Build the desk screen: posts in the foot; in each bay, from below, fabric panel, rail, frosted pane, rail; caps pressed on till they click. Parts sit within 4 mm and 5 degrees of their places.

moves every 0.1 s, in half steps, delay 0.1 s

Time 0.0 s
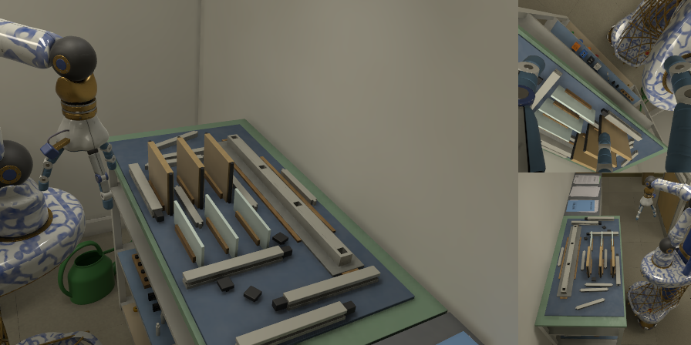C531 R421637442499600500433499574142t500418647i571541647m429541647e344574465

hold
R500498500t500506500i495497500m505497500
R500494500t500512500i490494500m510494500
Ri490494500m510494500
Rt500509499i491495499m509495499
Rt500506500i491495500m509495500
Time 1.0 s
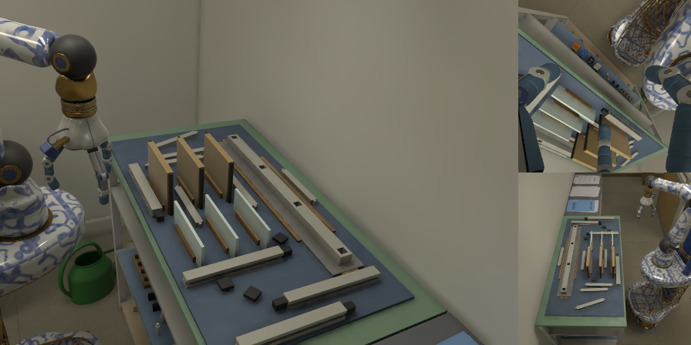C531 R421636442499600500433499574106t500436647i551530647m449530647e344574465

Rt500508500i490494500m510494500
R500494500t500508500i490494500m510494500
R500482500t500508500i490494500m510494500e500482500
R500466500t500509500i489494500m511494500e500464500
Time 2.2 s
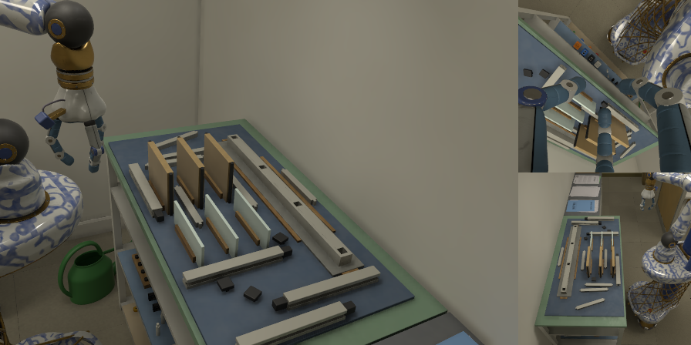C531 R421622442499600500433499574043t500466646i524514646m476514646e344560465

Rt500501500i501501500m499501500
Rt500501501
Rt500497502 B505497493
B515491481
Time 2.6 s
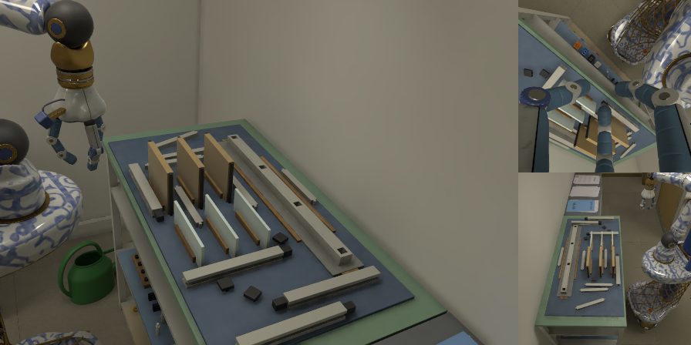C531 R421622442499600500433499574037t500470646i522513645m478513645e344561465

B525485469
B533480459
B537477453
B538477451
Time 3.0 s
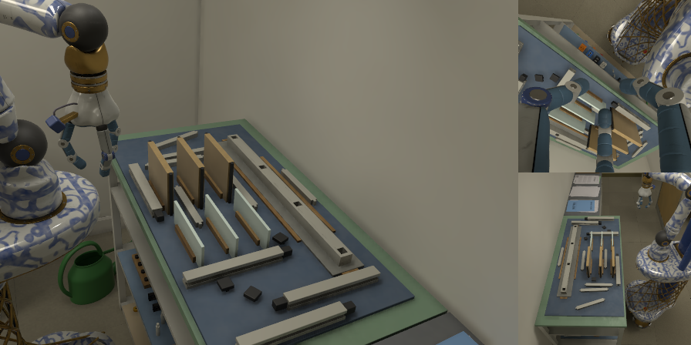C531 R430622438500600500440499580042t500471647i525515646m475515646e355561468

B536478454
B531481460
B523486471
B513493485
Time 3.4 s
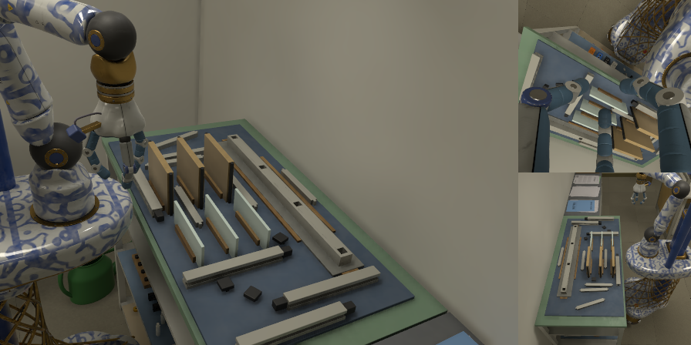C531 R441622431499600500450499587042t500471647i525515646m475515646e372561470

hold
hold
hold
hold
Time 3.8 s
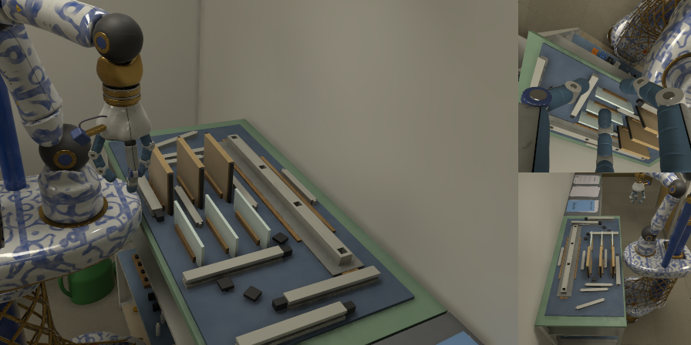C531 R445622428500600500454499589042t500471647i525515646m475515646e375561470

hold
hold
hold
R502500501
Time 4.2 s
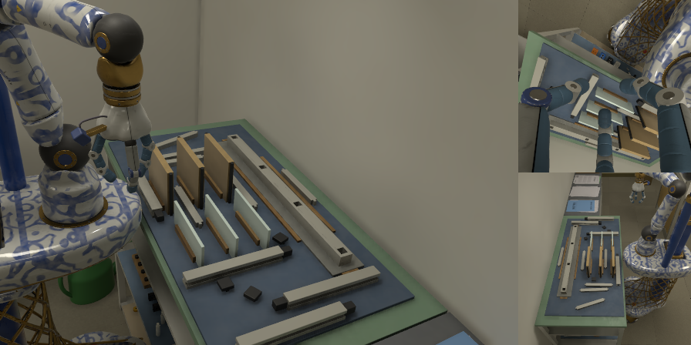C531 R445622428499600500454499589042t500471647i525515646m475515646e375561470

R502506508500504500500
R506514519500508500500
R511522535502516501500
R516532551502524501500
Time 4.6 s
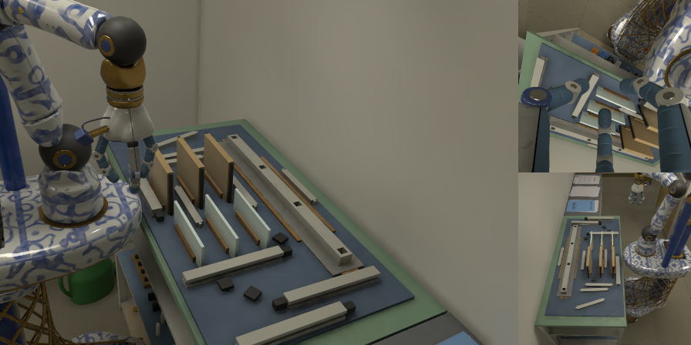C531 R446624432499600501458499591042t500471647i525515646m475515646e375561470

R522544569502530501500
R529552581503536499500
R534554589503538499500
R539554591503538499500
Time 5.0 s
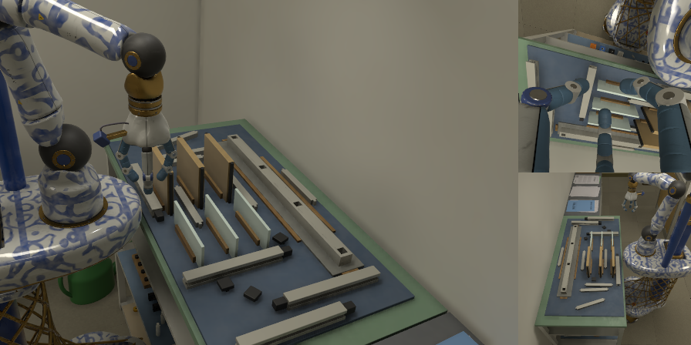C531 R451635447499600501482498598042t500471647i525515646m475515646e375560473

R543552589503536499500
R547550591505536498500
R551548591505534498500
R555546588504532497500
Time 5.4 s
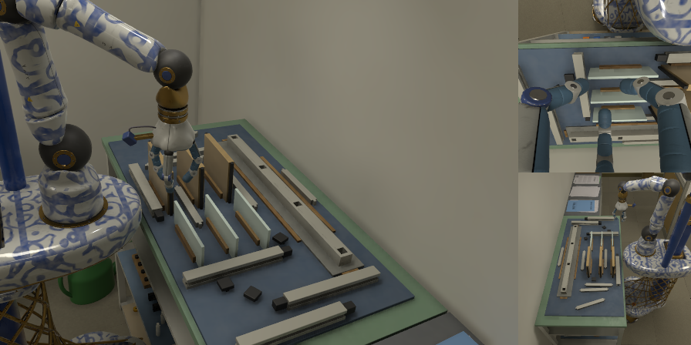C531 R459645465499600503507497600042t500471647i525515646m475515646e383558476

R558544586504532497500
R560542587504530497500
R565540587504528497500
R566540585504528497500
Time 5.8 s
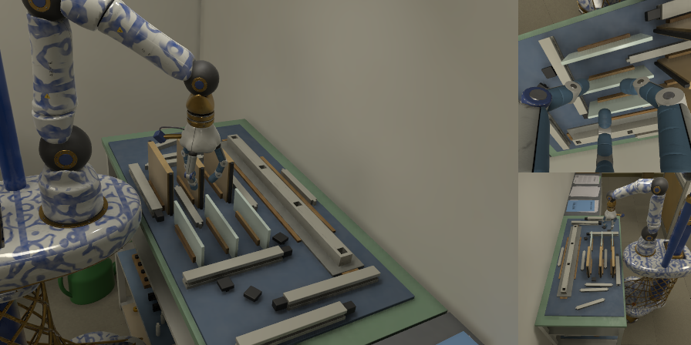C531 R474656487500600504533496594042t500471647i525515646m475515646e399557482

R568538584502526496500
R571536583502524496500
R571536583504524497500
R572534582505524496500
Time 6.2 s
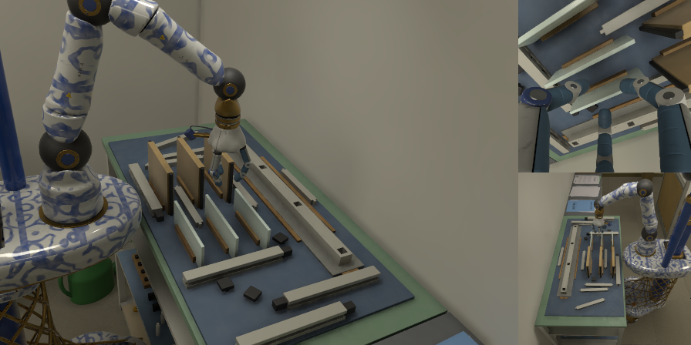C531 R489665505501600504551496586042t500471647i525515646m475515646e417560490

R574532583503524495500
R574532583502524496500
R576532582502522496500
R577532580502522496500
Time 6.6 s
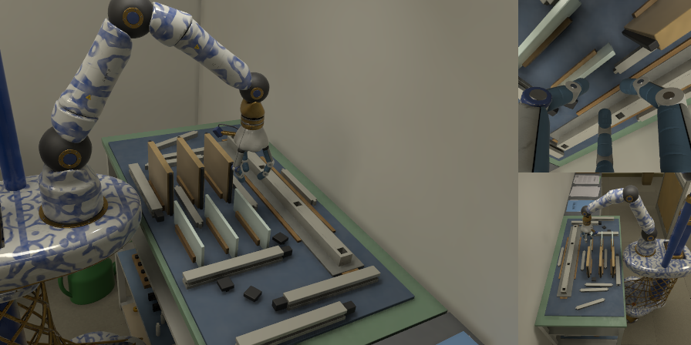C531 R505672523503600504566495575042t500471647i525515646m475515646e433567501

R577532580502520496500
R577530580502520496500
R578530578503522495500
R578530578503520495500
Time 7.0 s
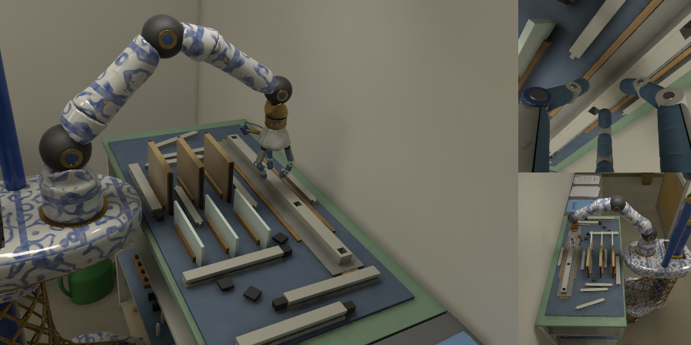C531 R521679541504600504578494563042t500471647i525515646m475515646e447581513

R575530576502518496500
R570532572502518496500
R559530559502516496500
R546526545502512496500
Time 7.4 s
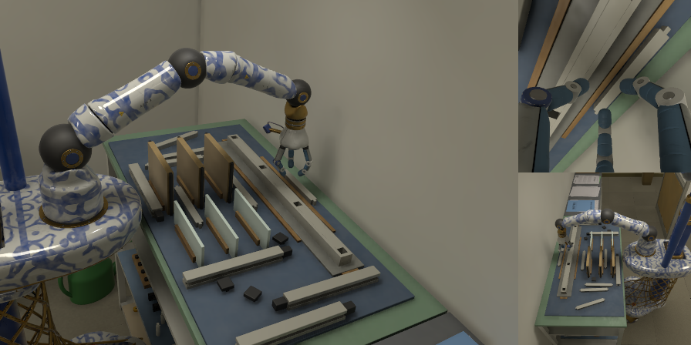C531 R535686555506600503585494552042t500471647i525515646m475515646e459601523

R530518529502506496500
R518512517502502496500
R510506507
hold
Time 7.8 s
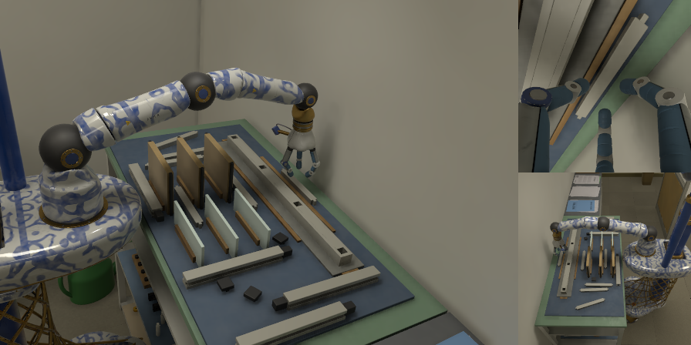C531 R543690562507600503588492546042t500471647i525515646m475515646e465617526

hold
hold
hold
B501500500
B506500499
